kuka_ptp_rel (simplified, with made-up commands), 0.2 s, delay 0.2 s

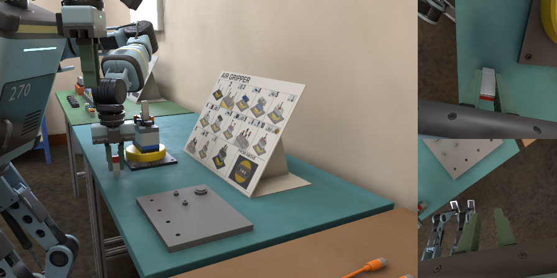R joints 147 65 -102 106 109 -103 32, 442 -365 305, 0 1 -100, 16 -99 -1, 23. L joints 120 -2 -114 100 -88 65 33, 366 -69 33, 0 0 -100, 93 37 0, 18. Torso joints 433. Base. Camera 696 -991 381, -7 96 -28, 100 7 -1

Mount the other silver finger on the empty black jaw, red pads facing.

R: PTP_REL {A1 0.12, A2 -0.01, A3 0.07, A4 -0.02, A5 0.05, A6 -0.10, A7 0.02}
L: PTP_REL {A1 4.64, A2 3.43, A3 2.56, A4 3.38, A5 3.97, A6 1.94, A7 -0.39}
L: GRIP(0.4)
